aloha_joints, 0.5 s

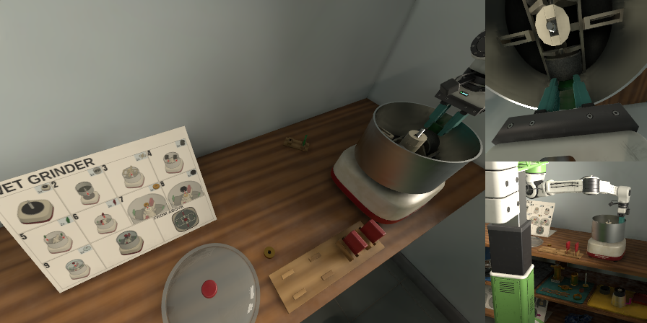R joints 111 99 -103 95 98 -76 84, 510 -552 1038, 0 0 -100, 98 -21 0, 29. Torso joints 483. Base. Camera 503 146 1401, 51 -41 -75, -63 -78 0
[1.929, 1.728, -1.798, 1.654, 1.713, -1.334, 1.474, 0.31, 0.483, 0.000, 0.000, 0.000]

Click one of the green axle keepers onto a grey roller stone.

[1.929, 1.729, -1.797, 1.653, 1.713, -1.334, 1.473, 0.47, 0.483, 0.000, 0.000, 0.000]
